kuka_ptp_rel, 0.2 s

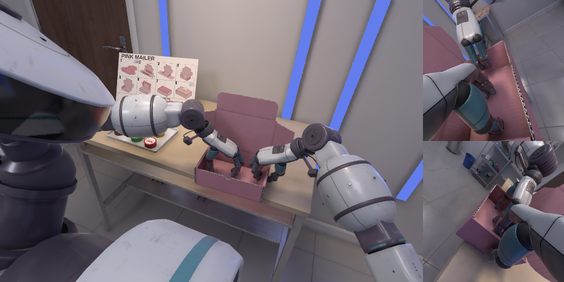R joints 77 49 -39 102 92 -76 -59, 714 -196 844, 19 8 -98, -6 100 7, 17, tips 22 40 153, 30 78 155, 6 77 154. L joints 102 36 -77 104 78 -57 -8, 699 -42 824, 2 0 -100, -30 95 -1, 59, tips 22 -18 154, 30 -98 154, 5 -98 155. Torso joints 353. Base. Camera 43 -249 1445, 76 30 -58, 39 -92 4

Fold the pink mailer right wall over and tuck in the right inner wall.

R: PTP_REL {A1 1.58, A2 -0.86, A3 -1.95, A4 0.81, A5 -3.38, A6 -1.28, A7 2.61}
R: GRIP(5.2)
R: SET_thumb({thumb_x -0.4, thumb_y -17.4, thumb_z 5.1})
R: SET_index({index_x 0.2, index_y 11.8, index_z 3.9})
R: SET_middle({middle_x -0.2, middle_y 7.3, middle_z 3.3})
L: PTP_REL {A1 -0.85, A2 0.60, A3 0.66, A4 0.07, A5 0.85, A6 1.42, A7 -1.01}
L: GRIP(45.2)
